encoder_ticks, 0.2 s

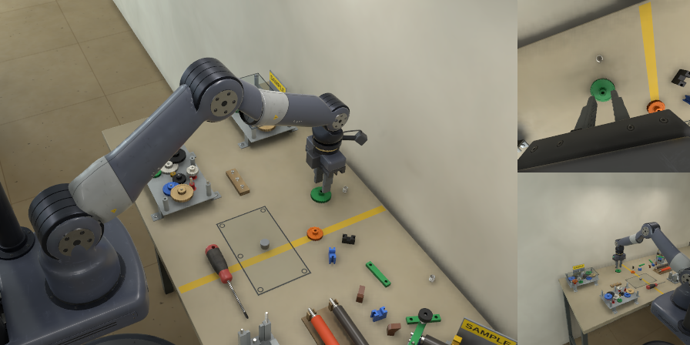R joints -6 65 50 0 65 5, 664 61 870, -1 -1 -100, 1 -100 1, 28. Torso joints 534. Base. Camera 78 -800 1907, 31 65 -70, 90 -44 -1
1982,2793,2620,2045,2785,2110,28,534,0,0,2048

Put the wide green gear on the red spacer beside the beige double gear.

1981,2807,2619,2045,2772,2111,28,534,0,0,2048
